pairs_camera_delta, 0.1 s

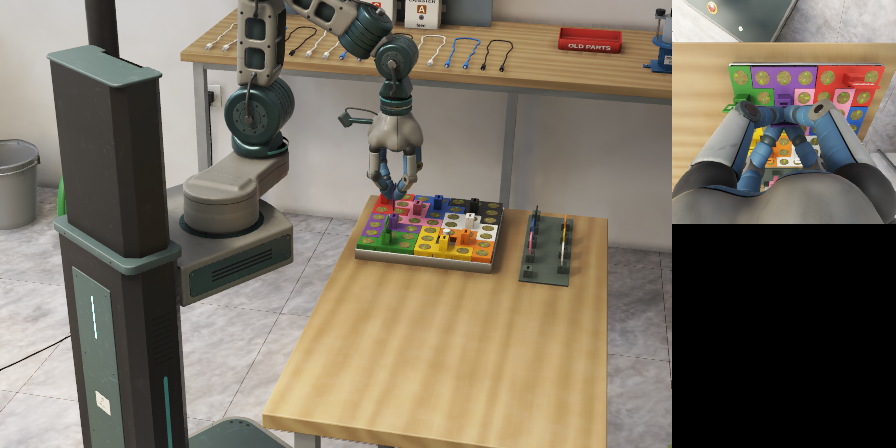R 111 -66 2059, 0 90 43, 85 -23 48, 4, tips 0 -10 157, 11 0 157, 0 12 157, -13 0 157. Base. Camera 1740, 1 -90 -43

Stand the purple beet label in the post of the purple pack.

position x=-2 y=+1 z=+1 rotation rx=+0.1 ry=-0.2 rz=+0.4 grip=-4 thumb thumb_x=+0 thumb_y=+13 thumb_z=-7 index index_x=-17 index_y=+0 index_z=-10 middle middle_x=+0 middle_y=-16 middle_z=-10 ring ring_x=+17 ring_y=+0 ring_z=-10 | base forward=+0 left=+0 turn_left=+0.0
